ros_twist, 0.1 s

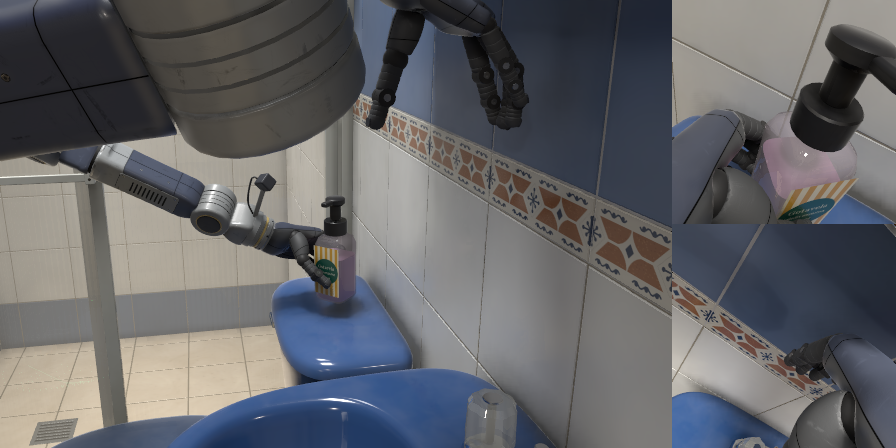R 544 -59 1120, 0 0 -100, 100 0 0, 96, tips 15 -12 123, 21 106 124, 4 106 125, -13 107 122, -28 104 102. L 547 415 781, 55 -56 -62, -72 -69 -1, 51, tips 15 -13 124, 21 -79 125, 4 -80 125, -13 -79 122, -28 -75 109. Camera 328 -635 1203, 19 94 -29, 98 -20 0

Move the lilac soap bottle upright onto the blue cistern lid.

right_twist: {linear: {x: 0.000, y: 0.000, z: 0.000}, angular: {x: 0.00, y: 0.00, z: 0.00}}
right_gripper: {position: 0.096}
right_thumb: {thumb_x: 0.000, thumb_y: 0.000, thumb_z: 0.000}
right_index: {index_x: 0.000, index_y: 0.000, index_z: 0.000}
right_middle: {middle_x: 0.000, middle_y: 0.000, middle_z: 0.000}
right_ring: {ring_x: 0.000, ring_y: 0.000, ring_z: 0.000}
right_little: {little_x: 0.000, little_y: 0.000, little_z: 0.000}
left_twist: {linear: {x: 0.001, y: 0.001, z: -0.080}, angular: {x: 0.00, y: 0.00, z: 0.00}}
left_gripper: {position: 0.036}
left_thumb: {thumb_x: 0.000, thumb_y: 0.000, thumb_z: 0.000}
left_index: {index_x: 0.000, index_y: 0.000, index_z: 0.000}
left_middle: {middle_x: 0.000, middle_y: 0.000, middle_z: 0.000}
left_ring: {ring_x: 0.000, ring_y: 0.000, ring_z: 0.000}
left_little: {little_x: 0.000, little_y: 0.000, little_z: 0.000}
